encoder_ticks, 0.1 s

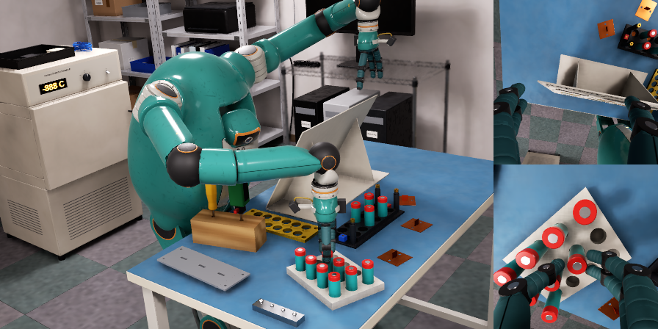R joints 71 60 -60 89 -99 87 109, 513 -271 71, 0 0 -100, -40 92 0, 28, tips 0 -23 146, 12 22 147, -12 22 147. L joints 94 88 -55 107 -69 106 -44, 400 330 333, 0 0 -100, 0 -100 0, 126, tips 0 75 145, 12 -74 147, -12 -74 147. Torso joints 473. Base. Camera 1053 -1454 793, -50 79 -35, 86 50 -8
2857,2730,1368,3059,923,3040,3291,28,0,-23,146,12,22,147,-12,22,147,3122,3054,1418,3268,1260,3259,1542,126,0,75,145,12,-74,147,-12,-74,147,473,0,0,2048

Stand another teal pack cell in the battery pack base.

2852,2727,1365,3056,918,3033,3290,28,0,-23,146,12,22,146,-12,22,147,3122,3054,1418,3268,1260,3259,1542,126,0,75,145,12,-74,147,-12,-74,147,473,0,0,2048
